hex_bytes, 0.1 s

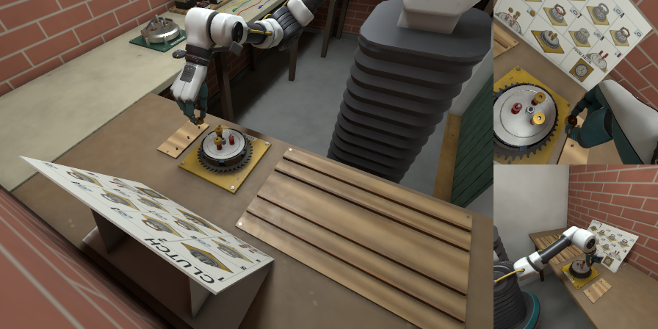R -156 438 545, 0 100 0, -49 0 -87, 7, tips 15 31 124, 15 61 125, 7 45 63, -10 43 56, -22 42 51. Base. Camera 558, -4 76 65, 100 6 0

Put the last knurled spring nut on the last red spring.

84A7FA7F4807801722FFF800800800800800800800800800800800800800800800800800800
